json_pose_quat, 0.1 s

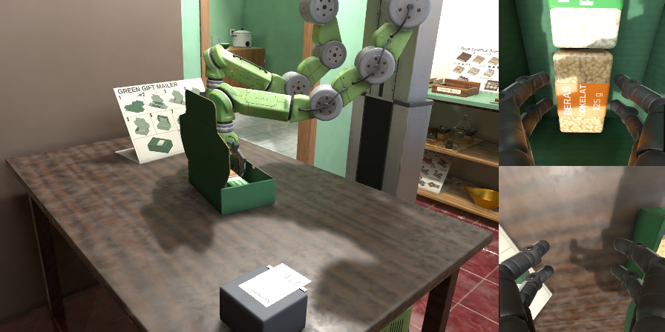R 456 -286 139, 9 0 -100, -1 100 0, 76, tips 18 -46 146, 18 46 147, -18 46 147, -18 -46 146. L 498 -78 41, 0 0 -100, 100 1 0, 76, tips 19 46 147, 18 -47 147, -18 -46 147, -18 46 147. Base. Camera 1003 1071 544, -43 -83 -35, -89 45 2
{"right": {"position": [0.456, -0.286, 0.139], "rotation": [0.044, -0.006, 0.999, 0.001], "gripper": 0.076, "thumb": [0.018, -0.046, 0.146], "index": [0.018, 0.046, 0.147], "middle": [-0.018, 0.046, 0.147], "ring": [-0.018, -0.046, 0.146]}, "left": {"position": [0.498, -0.078, 0.041], "rotation": [0.002, -0.705, -0.710, 0.000], "gripper": 0.076, "thumb": [0.019, 0.046, 0.147], "index": [0.018, -0.047, 0.147], "middle": [-0.018, -0.046, 0.147], "ring": [-0.018, 0.046, 0.147]}, "base": [0.000, 0.000, 0.000]}

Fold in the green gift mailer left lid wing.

{"right": {"position": [0.463, -0.284, 0.143], "rotation": [0.043, -0.023, 0.999, 0.002], "gripper": 0.077, "index": [0.018, 0.047, 0.146], "middle": [-0.018, 0.047, 0.147]}, "left": {"thumb": [0.019, 0.045, 0.148], "ring": [-0.018, 0.045, 0.147]}}
